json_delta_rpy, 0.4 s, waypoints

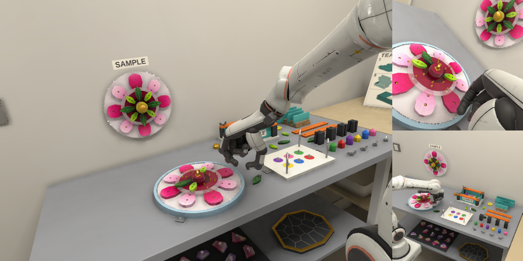R 499 -20 46, 1 1 -100, 87 49 1, 11, tips 25 43 155, 25 90 157, 9 61 102, -14 57 90, -31 55 81. Base. Camera -64 338 426, 88 -34 -34, -39 -91 -11

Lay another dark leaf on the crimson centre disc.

{"arm": {"position": {"x": -24.7, "y": -35.0, "z": -24.6}, "rotation": {"roll": -1.0, "pitch": 0.6, "yaw": -5.5}, "thumb": {"thumb_x": 0.1, "thumb_y": 0.1, "thumb_z": 0.0}, "index": {"index_x": -0.2, "index_y": -0.4, "index_z": -0.1}, "middle": {"middle_x": 0.0, "middle_y": -0.1, "middle_z": 3.3}, "ring": {"ring_x": -1.0, "ring_y": 0.0, "ring_z": 4.0}, "little": {"little_x": 1.0, "little_y": 0.0, "little_z": 3.0}}, "base": {"forward": 0.0, "left": 0.1, "turn_left": 0.0}}
